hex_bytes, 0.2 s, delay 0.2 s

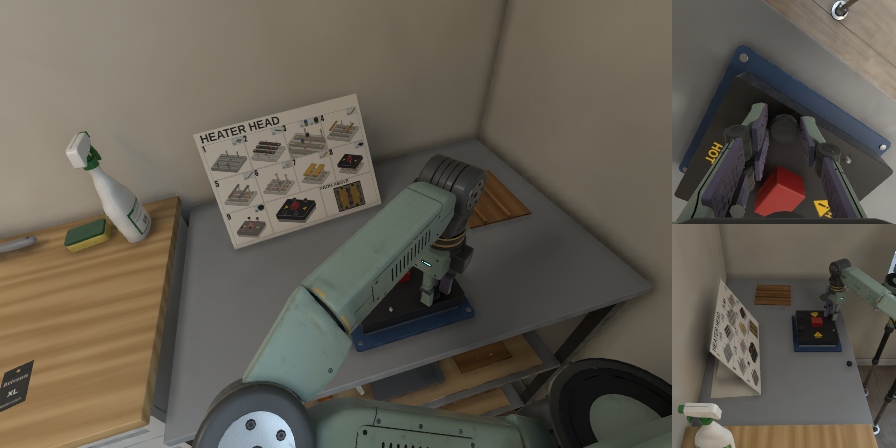R 123 525 346, 0 100 0, -68 0 -73, 30. Base. Camera 1459, -8 69 72, 99 11 0

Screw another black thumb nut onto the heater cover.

7FD7FD7FF8007FF23DD6C800800800
